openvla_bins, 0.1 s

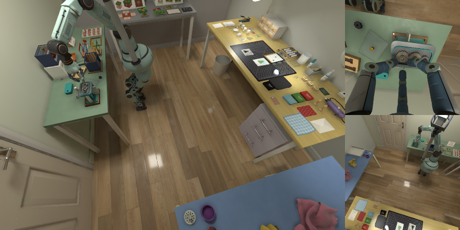R -678 -264 1031, -1 52 85, -12 85 -52, 25, tips 0 -20 147, 17 11 147, -18 11 147. Base. Camera 1760, 1 -51 -86

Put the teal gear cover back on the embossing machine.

128 128 128 128 128 128 47 128 128 128 128 128 128 128 128 128 128 128 128
